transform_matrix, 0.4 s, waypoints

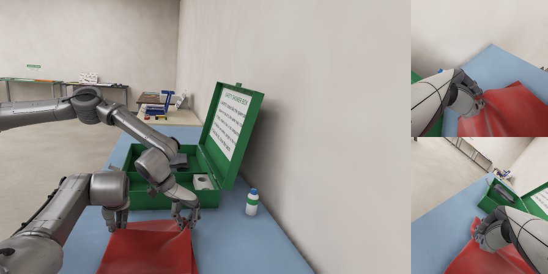R 554 -17 77, 0 4 -100, 13 99 4, 0, tips 20 56 129, 26 60 135, 6 67 137, -11 57 132. L 763 -44 76, -1 0 -100, -99 13 1, 0, tips 18 -49 131, 24 -63 136, 6 -63 135, -11 -57 132. Base. Camera 584 -687 557, 32 91 -26, 95 -31 8
right matrix: -0.991 0.135 0.001 0.554 0.135 0.990 0.041 -0.017 0.004 0.041 -0.999 0.077; gripper: 0.000; thumb: 0.020 0.056 0.129; index: 0.026 0.060 0.135; middle: 0.006 0.067 0.137; ring: -0.011 0.057 0.132
left matrix: -0.125 -0.992 -0.007 0.763 -0.992 0.125 -0.002 -0.044 0.003 0.007 -1.000 0.076; gripper: 0.000; thumb: 0.018 -0.049 0.131; index: 0.024 -0.063 0.136; middle: 0.006 -0.063 0.135; ring: -0.011 -0.057 0.132
base: 0.000 0.000 0.000

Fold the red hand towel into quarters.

right matrix: -0.990 0.138 0.002 0.553 0.138 0.989 0.044 -0.017 0.005 0.044 -0.999 0.078; thumb: 0.023 0.083 0.111; index: 0.021 0.038 0.124; middle: 0.006 0.048 0.129; ring: -0.011 0.056 0.132
left matrix: -0.125 -0.992 -0.007 0.763 -0.992 0.125 -0.002 -0.044 0.003 0.007 -1.000 0.078; thumb: 0.023 -0.082 0.111; index: 0.021 -0.037 0.123; middle: 0.006 -0.050 0.129; ring: -0.011 -0.057 0.131
base: 0.000 -0.001 0.000
